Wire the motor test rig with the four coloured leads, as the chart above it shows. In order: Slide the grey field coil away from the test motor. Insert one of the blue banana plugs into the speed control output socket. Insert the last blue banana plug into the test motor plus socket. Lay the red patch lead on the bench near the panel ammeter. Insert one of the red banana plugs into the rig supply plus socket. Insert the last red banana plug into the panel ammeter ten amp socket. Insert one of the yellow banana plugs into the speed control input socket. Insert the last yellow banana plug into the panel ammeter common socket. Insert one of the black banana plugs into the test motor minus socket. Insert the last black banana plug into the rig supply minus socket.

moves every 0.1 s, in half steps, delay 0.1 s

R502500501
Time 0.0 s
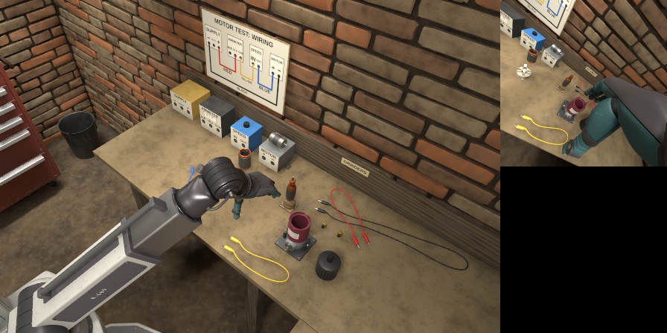C547 R507696399500600500569500573093t515490622i521603619m504605623r487605619l472601598e473661369

R502498501
R502488501e500488500
R502476501e500476500
R502466501e500464500
R502456501e500456500
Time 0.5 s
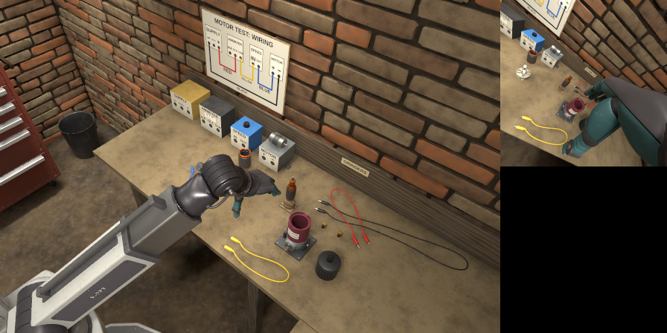C547 R507693399500600500569500573093t515490622i521603619m504605623r487605619l472601598e473658369

R502446501e502446501
R502448501e502448501
R502454501e500454500
R502460501e500460500
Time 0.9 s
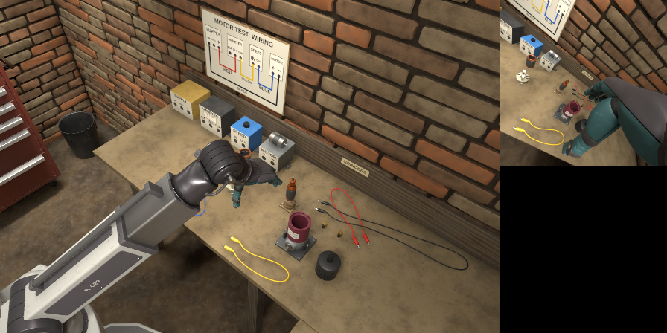C547 R507682399500600500569500573093t515490622i521603619m504605623r487605619l472601598e473647369

R502464501e500464500
R502468501e500466500
R502462501e500460500
R502456501e500456500
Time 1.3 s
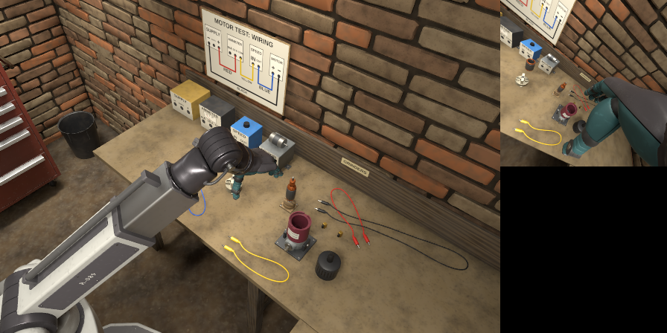C547 R507674399500600500569500573093t515490622i521603619m504605623r487605619l472601598e473639369

R502456501e502456501
R502456501e502456501
R503454502e502454501
R503456502e500454500
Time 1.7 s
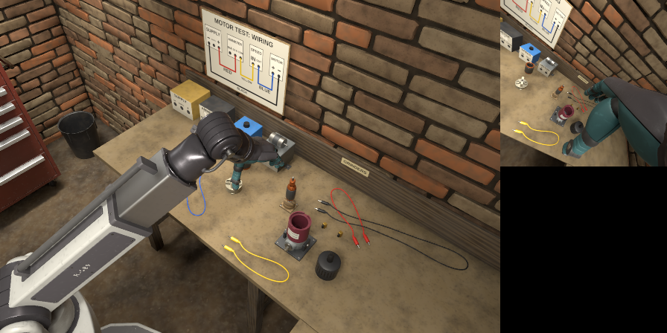C547 R507666399500600500569500573093t515490622i521603619m504605623r487605619l472601598e473630369

R502456501e500456500
R502458501e500456500
R502460501e500460500
R502468501e500466500
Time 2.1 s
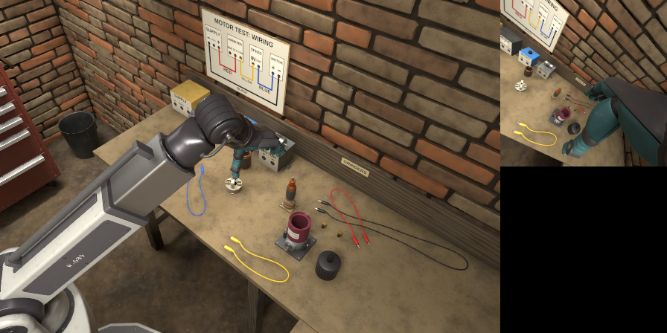C547 R507655399500600500569500573093t515490622i521603619m504605623r487605619l472601598e473620369

R501480503e498478499
hold
R502498501
hold
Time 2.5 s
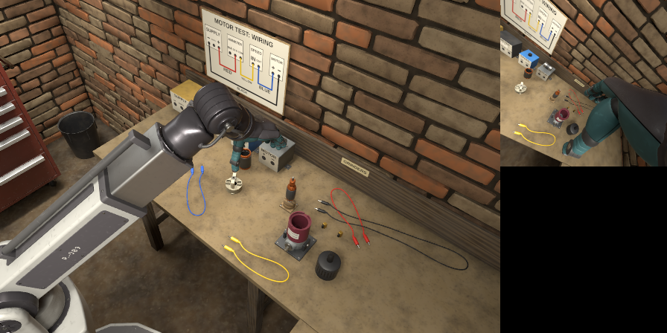C547 R507650399500600500569500573093t515490622i521603619m504605623r487605619l472601598e473615369

hold
R503500502
B501500500
B508504500
